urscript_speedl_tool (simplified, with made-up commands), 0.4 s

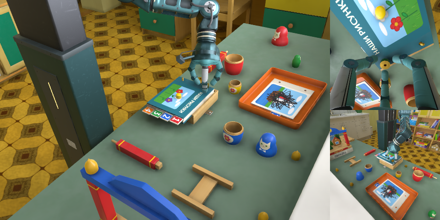R 97 595 871, -1 100 0, 15 0 99, 41, tips 0 -29 153, 26 15 152, -25 14 152. Base. Camera 670, -5 63 78, 100 7 0

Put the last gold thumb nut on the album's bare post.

speedl(in_tool([-0.003, 0.052, -0.064, 0.00, 0.00, -0.02]), a=5)
rq_move(185)
set_thumb([0.000, 0.000, 0.000])
set_index([0.000, 0.000, 0.000])
set_middle([0.000, 0.000, 0.000])
set_base([0.000, 0.000, 0.000])
